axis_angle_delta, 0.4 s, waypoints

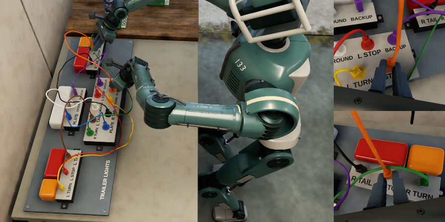R 678 -295 85, 57 25 -79, 40 -91 0, 12. L 567 -86 92, 54 -25 -80, -43 -90 -1, 12. Base. Camera 314 802 1214, 2 -56 -83, -100 -5 0

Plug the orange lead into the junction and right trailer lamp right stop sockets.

right position: 0.1 0.1 0.0; rotation: -0.97 -0.23 -0.12 0.5; gripper: 0.0
left position: 0.0 0.0 0.0; gripper: 0.0
base: 0.0 0.0 0.0
